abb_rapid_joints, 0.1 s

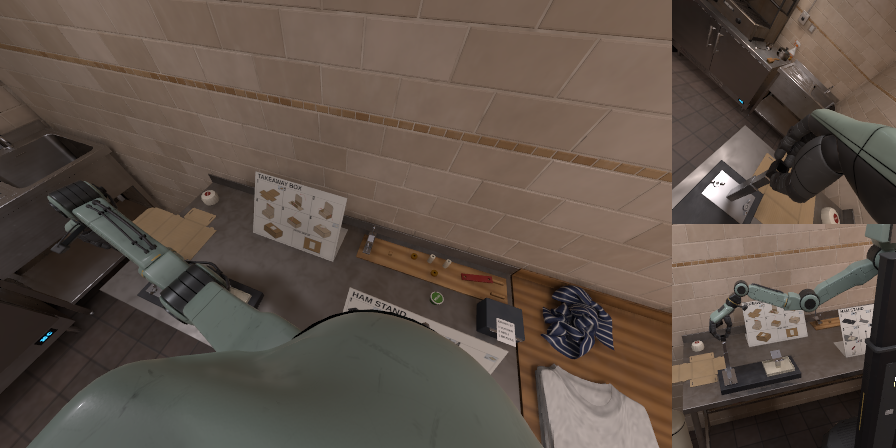R joints -82 56 56 7 -74 -16, 154 808 309, 5 3 -100, -13 99 2, 20, tips 20 35 149, 31 74 149, 8 72 150, -14 52 67. Torso joints 776. Base. Head 24 53. Camera 98 30 898, 55 24 -80, 41 -91 0
MoveAbsJ [-81.9,55.9,56.0,7.5,-74.1,-15.9], vmax, fine, tool0;
g_MoveTo 19.6;
Set_thumb [19.9,34.7,148.6];
Set_index [31.0,74.4,149.3];
Set_middle [7.9,72.3,150.0];
Set_ring [-14.2,52.1,67.0];
Set_torso [776.1];
Set_base [0.0,0.0,0.0];
Set_head [24.0,53.0];

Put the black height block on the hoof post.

MoveAbsJ [-81.7,56.0,55.0,8.5,-73.8,-17.6], vmax, fine, tool0;
g_MoveTo 4.7;
Set_thumb [22.1,68.9,135.6];
Set_index [28.2,57.6,143.3];
Set_middle [6.7,55.4,141.9];
Set_ring [-14.3,52.1,66.9];
Set_base [0.1,0.0,0.0];
